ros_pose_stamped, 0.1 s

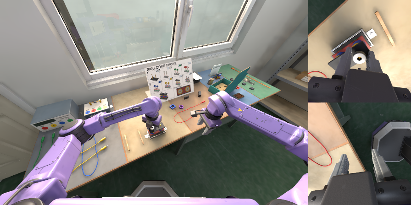R 413 -268 883, 0 0 -100, -98 -18 0, 51. L 441 12 835, 0 1 -100, 37 93 1, 33. Base. Head 0 47. Camera 130 0 1394, 68 0 -73, 0 -100 0
right_pose: {position: {x: 0.4133, y: -0.2683, z: 0.8835}, orientation: {x: 0.770, y: -0.639, z: 0.003, w: 0.001}}
right_gripper: {position: 0.0507}
left_pose: {position: {x: 0.4406, y: 0.0120, z: 0.8347}, orientation: {x: 0.188, y: 0.982, z: 0.003, w: 0.002}}
left_gripper: {position: 0.0333}
base: {forward: 0.0000, left: 0.0000, turn_left: 0.000}
head: {pan: 0.001, tilt: 0.821}

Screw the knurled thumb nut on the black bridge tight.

right_pose: {position: {x: 0.4133, y: -0.2682, z: 0.8836}, orientation: {x: 0.770, y: -0.639, z: 0.003, w: 0.000}}
left_pose: {position: {x: 0.4405, y: 0.0118, z: 0.8345}, orientation: {x: -0.142, y: 0.990, z: 0.001, w: 0.001}}
head: {pan: 0.003, tilt: 0.820}
